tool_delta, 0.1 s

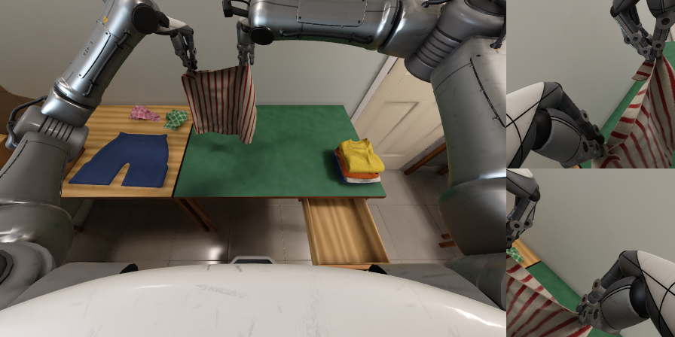R -29 265 596, -10 99 6, -25 -8 96, 0, tips 18 45 135, 26 52 135, 8 52 136, -11 51 132. L -203 274 593, 4 100 7, -42 8 -90, 0, tips 17 -43 135, 25 -55 136, 9 -52 136, -11 -51 131. Base. Head 0 56. Camera 1498, 0 83 55, 100 0 0

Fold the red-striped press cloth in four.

R499499500500500500500t505539479i493479490m496488493r500500500 L501500500500500500501t506459478i494523489m496512493r500499500 B497515500
